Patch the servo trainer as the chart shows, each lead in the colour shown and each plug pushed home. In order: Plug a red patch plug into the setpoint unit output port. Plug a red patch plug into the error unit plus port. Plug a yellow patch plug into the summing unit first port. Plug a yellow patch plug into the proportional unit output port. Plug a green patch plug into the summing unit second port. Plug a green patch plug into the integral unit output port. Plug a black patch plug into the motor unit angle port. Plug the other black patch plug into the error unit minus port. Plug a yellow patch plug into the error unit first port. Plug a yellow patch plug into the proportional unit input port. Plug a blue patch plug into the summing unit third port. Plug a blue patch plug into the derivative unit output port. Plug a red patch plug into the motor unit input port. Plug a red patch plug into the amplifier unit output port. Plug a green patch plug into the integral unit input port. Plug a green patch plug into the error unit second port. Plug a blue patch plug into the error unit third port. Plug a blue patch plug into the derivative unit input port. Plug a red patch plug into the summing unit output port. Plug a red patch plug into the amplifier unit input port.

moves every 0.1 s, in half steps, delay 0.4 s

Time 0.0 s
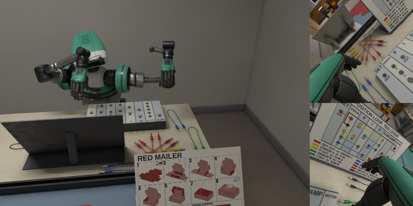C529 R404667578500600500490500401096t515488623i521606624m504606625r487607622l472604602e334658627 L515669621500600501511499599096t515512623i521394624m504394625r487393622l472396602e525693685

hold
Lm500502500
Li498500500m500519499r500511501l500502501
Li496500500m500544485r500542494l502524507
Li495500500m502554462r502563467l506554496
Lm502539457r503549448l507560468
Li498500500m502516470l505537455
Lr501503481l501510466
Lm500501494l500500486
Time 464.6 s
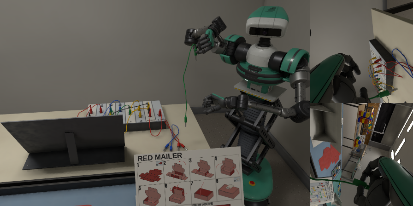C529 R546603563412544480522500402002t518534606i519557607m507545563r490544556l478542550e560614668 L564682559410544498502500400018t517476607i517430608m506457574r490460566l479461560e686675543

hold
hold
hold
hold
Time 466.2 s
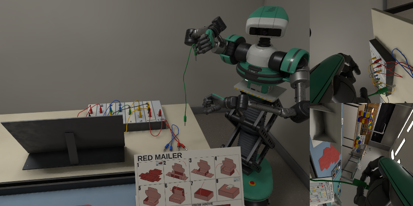C529 R546603563412544480522500402002t518534606i519557607m507545563r490544556l478542550e560614668 L564682559410544498502500400018t517476607i517430608m506457574r490460566l479461560e686675543

L470498502499470499500e496486493
L468498502499466499500e491486495
L468500502500466500500e486488498
L466498501500466500500e479490502
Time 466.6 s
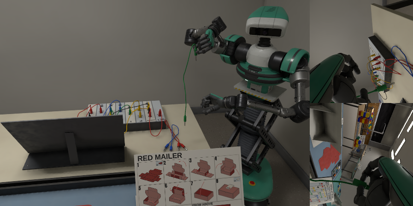C529 R546603563412544480522500402002t518534606i519557607m507545563r490544556l478542550e560614668 L561682559411544492509500400023t516480607i517426608m506457574r490460566l479461560e686675543

L466498501499468499500
L465498502499468499500
L465500502500468500500
L472500501500472500500
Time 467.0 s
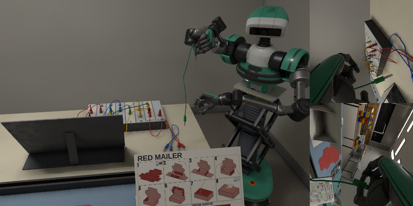C529 R546603563412544480522500402002t518534606i519557607m507545563r490544556l478542550e560614669 L555682558416545471532499405027t516482607i516424608m506457574r490460566l479461560e684672542

L480498501500478500500
hold
hold
L500498500
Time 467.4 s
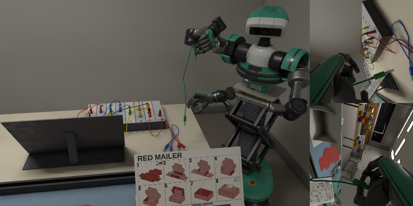C529 R546603563412544480522500402002t518534606i519557607m507545563r490544556l478542550e560614669 L547682558426546451554498416027t516482607i516424608m506457574r490460566l479461560e675674546

hold
hold
L497508500t500497500i500503500
L496518499i500503499
Rt500507497 L491528497t501492498i501508497m500500498r500500498l500500498
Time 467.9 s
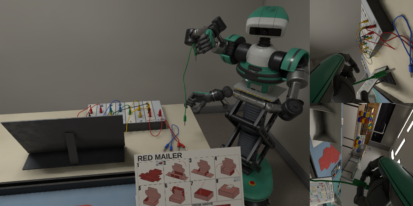C529 R547603563412544480522500402002t518534606i519557607m507545563r490544556l478542550e560614669 L546682558428546447558498419027t516482607i516424608m506457574r490460566l479461560e673675547

L489534497t501499500i500501500m500499500r500501500l500501500
L487538499t501496499i501505499m500500499r500500499l500500499
L490538499t500503501i500498502m500500501r500500501l500500501
L492530500t500501501
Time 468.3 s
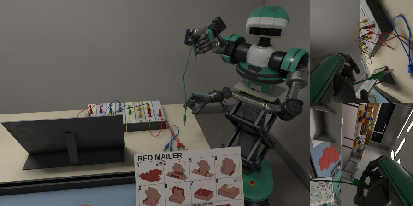C529 R546603563412544480522500402002t518534606i519557607m507545563r490544556l478542550e560614669 L545684557428546447558498419023t516480606i516427607m506457574r490460566l479461560e673675548

L494522500i499497501
L497512500
hold
hold
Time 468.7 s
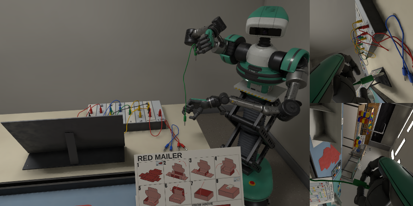C529 R546603563412544480522500402002t517534606i519557607m507545563r490544556l478542550e560614669 L542692557428546447558498419019t517477606i517430607m506457574r490460566l479461559e672677550

L496498496500498500500t500497500i500503500
Rt501506497i501494496 L490496490t501495500i501505500
Rt501505498i501494497 L488494492i501505500
Li500505500
L499498499i500505500
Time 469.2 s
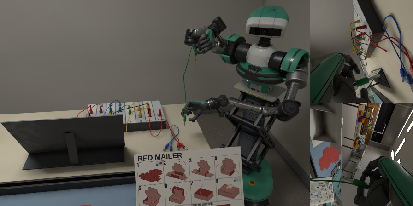C529 R546603563412544480522500402002t517534606i519557607m507545563r490544556l478542550e560614669 L542695557428546447558498419021t517478607i517428608m506457574r490460566l479461560e671678551

Ri500495497 Lt500499500i501505500
Lt500498500i501505500
Lt500496500i501505500
Lt500496499i500505500
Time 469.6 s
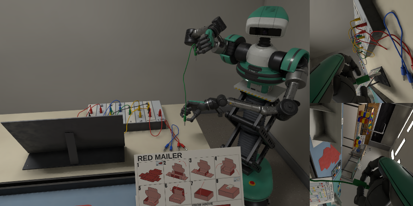C529 R546603563412544480522500402002t517534606i519557607m507545563r490544556l478542550e560614669 L540694556429546447559498419013t518473607i517433608m506457574r490460566l479461560e670677551

Lt500496499i500505500
Rt500505498 Lt500497500i500505500
Lt500499499i500502498
Lt500495497i501506496m500500497r500499498l500500498
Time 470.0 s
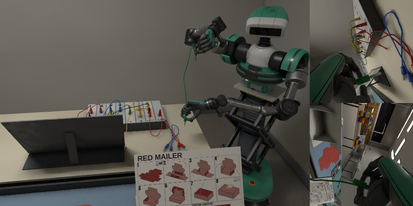C529 R546603563412544480522500402002t518534606i518557607m507545563r490544556l478542550e560614669 L540694555429546447559498419008t518471607i518440608m506457574r490460566l479461560e670677551

R500502503500498500500 Lt501490494i502509493r500500497l501500497
R496516513500492500500 Lt501489495i502512494m500500497r500500497
R489538526500486500500e482528549 L503498500m500500497r500500497l501499497
R483564539500476500500e477544577 L518496492t501490495m500500497r500500497
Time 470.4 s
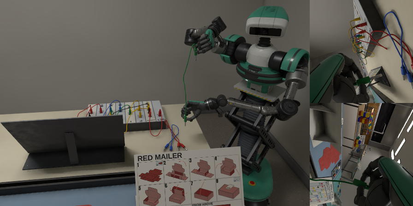C529 R546603563412544480522500402002t517534606i518557607m507545563r490544556l478542550e560614669 L540694555429546447559498419004t517468607i518443609m506457574r490460566l479461560e670677551

R479586546500470500500e479558595 L541494483m500500497r500500497l500500498
R483600542500470500500t501507497i501494497 L564492470m500500497r500500497l500500498
R491604530499470499500t501508496i501493496 L581482458
R496608518501470499500t501507497i501494497 L588478448500500503500m500500497r500499497l500499498
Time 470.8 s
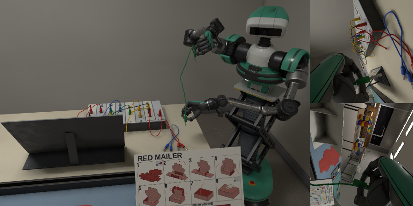C529 R546607565413544475527500404002t517534607i518557607m507545563r490544556l478542550e558617674 L540694555429546447559498419001t518466606i519444608m506456570r490460563l479461556e670677551

R499608513501472499500t501508496i501493496 L588472445
R499608507500476500500t502509496i502492496 L582464445
R501610501500476500500t501505498i501495498e507532531 L578454450500498500500m500499498r500499499l500499499
R506608497500476500500e505526521 L567440458
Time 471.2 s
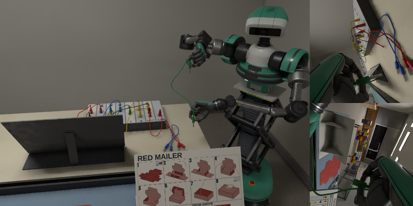C529 R542627573421543457547499412002t517534606i518557607m507545563r490544556l478542550e555630692 L552692550429545447559498419001t518466606i519444608m507456567r490460559l479460554e682677545

R507604493499480499500 L553428470501498501500
R507586493499484499500 L532432486r499499499
R505560494500488500500 L513444498
R503530497 L501468501500500500500
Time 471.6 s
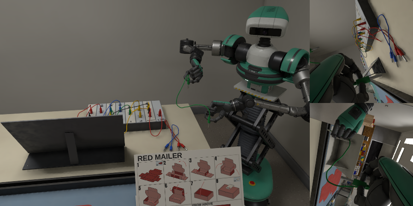C529 R543650574430543443563500423002t517534606i519557607m507545563r490544556l478542550e556639702 L570685539428544446559499420001t518466606i519444608m507456564r490459557l478459552e701670538

R501512499501498499500
R500500500
hold
hold
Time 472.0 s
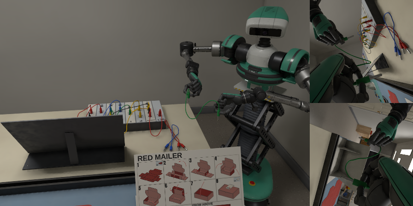C529 R545669572438543434573500431002t517534606i519557607m507545563r490544556l478542550e556644703 L578671535428544446560500420002t518466606i519444608m507455563r490458556l478458551e707663536

hold
hold
Re501508499
Re504526498
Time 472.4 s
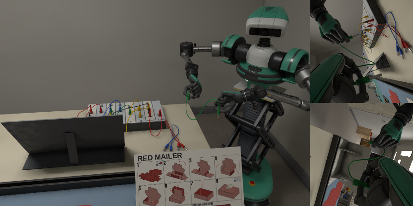C529 R545670572439544434573500432002t517534606i519557607m507545563r490544556l478542550e556644703 L578670535428544446560500420002t518466606i519444608m507455563r490458556l478458551e707663536

Re506542497
R500500500e507548498 L501500501
Re508550494
Re511550494
Re514554491
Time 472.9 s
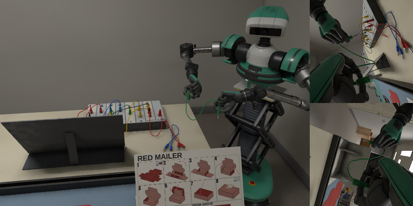C529 R545670572439544434573500432002t517534606i519557607m507545563r490544556l478542550e556646703 L578670535428544446560500420002t518466606i519444608m507455563r490458556l478458551e707663536

Re517556488
Re519558485
R500498500499500501500e522560482
Re526564478
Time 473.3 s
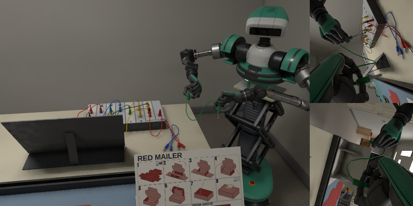C529 R545670572439544434573500432002t517534606i519557607m507545563r490544556l478542550e558657702 L578670535428544446560500420002t518466606i519444608m507455563r490458556l478458551e707663536

Re529560475
Re519538482
hold
R499500501
